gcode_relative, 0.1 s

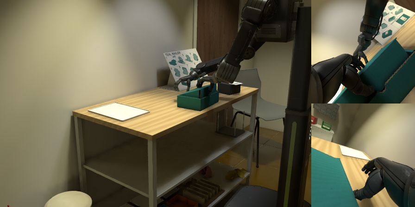R 581 23 877, 2 46 -89, 69 64 35, 57, tips 12 5 104, 17 74 105, 3 74 105, -10 74 103, -23 76 91. L 425 17 905, 41 -8 -91, -89 17 -42, 55, tips 12 -6 104, 18 -74 105, 3 -74 105, -10 -75 102, -23 -76 91. Base. Camera -420 1663 1339, 57 -78 -27, -81 -59 -1

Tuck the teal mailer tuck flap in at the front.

T1 G91 G1 X0.0 Y0.0 Z0.0 A0.0 B0.0 C0.0 S60.5
T2 G91 G1 X-0.3 Y0.1 Z0.8 A0.4 B3.5 C-0.5 S53.0
T2 M100 (thumb) 0.3 1.2 -0.1
